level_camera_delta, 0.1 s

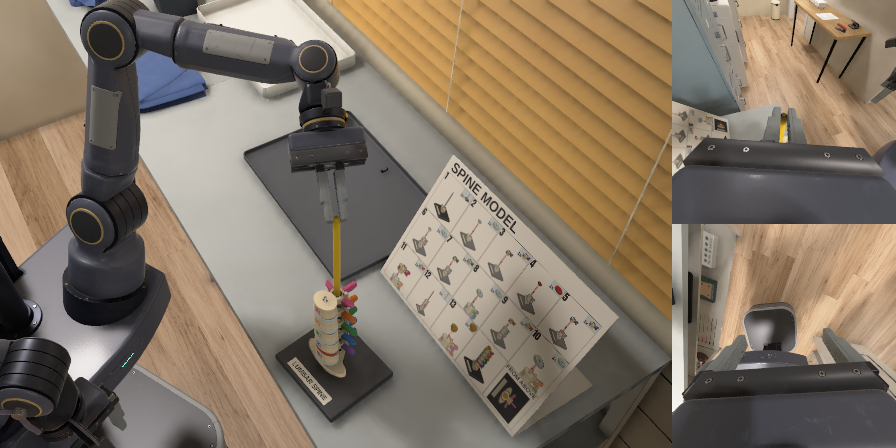R -342 939 388, 0 100 0, -53 0 -85, 110. L -5 778 682, 13 50 -86, -99 0 -15, 9. Base. Camera 1981, 0 76 65, 100 1 0

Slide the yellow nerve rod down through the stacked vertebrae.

R500500500500500500500 L500502500500500500491 B500500500
